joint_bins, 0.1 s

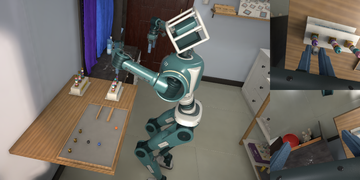R joints 123 72 -86 125 -60 112 -121, 302 -291 300, 0 0 -100, 0 100 0, 110. L joints 105 1 -103 72 108 -84 79, 480 -52 162, -1 1 -100, -19 98 1, 16. Torso joints 329. Base. Camera -13 1121 883, 23 -79 -57, -94 -34 10

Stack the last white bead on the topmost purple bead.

128 128 128 128 128 128 128 255 126 128 127 128 127 129 128 29 128 128 128 128
